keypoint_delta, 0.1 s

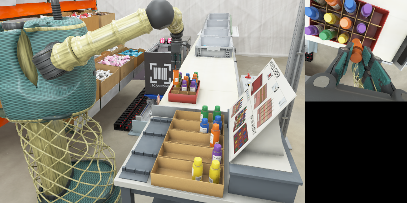R 138 418 1470, 0 100 0, -27 0 -96, 24. Base. Camera 631, -1 41 91, 100 2 0

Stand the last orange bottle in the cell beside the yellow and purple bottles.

R499515499495500478507500523 B500500500
